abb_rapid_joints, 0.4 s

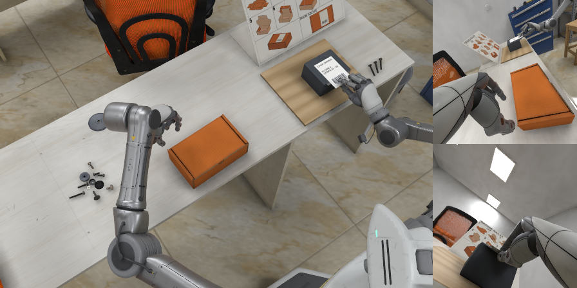R joints 5 76 -36 100 -84 -47 155, 619 -447 90, 93 2 -37, 37 1 93, 0, tips 17 42 135, 18 58 136, 6 47 80, -11 43 71. L joints 65 40 -35 79 91 -84 -23, 726 150 139, -13 -4 -99, -35 93 1, 31, tips 13 -18 134, 17 -84 135, 7 -47 80, -11 -44 71. Torso joints 575. Base. Camera 95 367 1302, 40 -24 -88, -53 -85 -1
T_ROB_R: MoveAbsJ [5.0,75.7,-36.4,99.6,-84.1,-46.9,154.8], vmax, fine, tool0;
T_ROB_R: g_MoveTo 0.0;
T_ROB_R: Set_thumb [17.0,41.8,135.0];
T_ROB_R: Set_index [17.6,58.1,136.3];
T_ROB_R: Set_middle [6.1,46.9,80.3];
T_ROB_R: Set_ring [-10.5,43.1,71.5];
T_ROB_L: MoveAbsJ [64.7,40.3,-34.5,79.3,90.7,-84.0,-22.8], vmax, fine, tool0;
T_ROB_L: g_MoveTo 30.7;
T_ROB_L: Set_thumb [13.3,-18.3,134.2];
T_ROB_L: Set_index [16.6,-83.5,135.4];
T_ROB_L: Set_middle [6.9,-46.7,80.3];
T_ROB_L: Set_ring [-10.7,-43.5,71.3];
Set_torso [574.9];
Set_base [0.0,0.0,0.0];

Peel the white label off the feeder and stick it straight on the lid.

T_ROB_R: MoveAbsJ [5.0,76.1,-36.1,100.0,-83.5,-46.6,154.5], vmax, fine, tool0;
T_ROB_R: Set_thumb [22.1,78.9,114.4];
T_ROB_R: Set_index [25.0,21.7,114.3];
T_ROB_R: Set_middle [6.3,47.0,75.6];
T_ROB_R: Set_ring [-10.5,43.1,68.5];
T_ROB_L: g_MoveTo 30.5;
T_ROB_L: Set_thumb [13.4,-18.4,134.3];
T_ROB_L: Set_index [16.6,-83.7,135.4];
T_ROB_L: Set_middle [6.9,-46.9,79.7];
T_ROB_L: Set_ring [-10.7,-43.6,70.6];
